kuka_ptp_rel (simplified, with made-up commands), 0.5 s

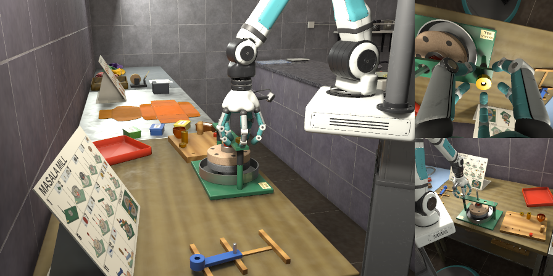R joints -40 10 134 0 36 -40, 342 240 1027, 0 0 -100, 16 99 0, 61, tips 0 -38 146, 37 -12 146, 22 31 146, -23 31 147, -37 -12 147. Torso joints 777. Base. Camera 12 1288 1375, 37 -88 -30, -93 -38 -1

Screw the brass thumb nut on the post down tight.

PTP_REL {A1 -2.89, A2 -1.30, A3 1.81, A4 0.00, A5 -0.52, A6 2.89}
GRIP(61.4)
